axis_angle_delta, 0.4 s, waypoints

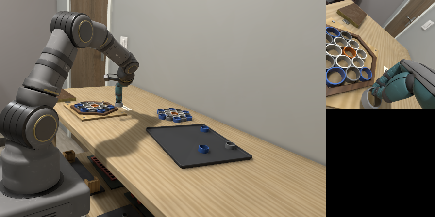R 469 317 56, 0 5 -100, 38 93 4, 0, tips 13 35 104, 17 43 105, 3 44 105. Base. Camera -71 -665 374, 60 75 -28, 79 -60 10

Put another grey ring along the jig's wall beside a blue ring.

position: -0.9 8.9 -0.8; rotation: 0.05 -0.03 1.00 16.5; thumb: 0.1 0.9 -0.3; index: 0.0 -0.7 -0.3; middle: 0.0 -0.2 -0.1
base: 0.0 0.0 0.0
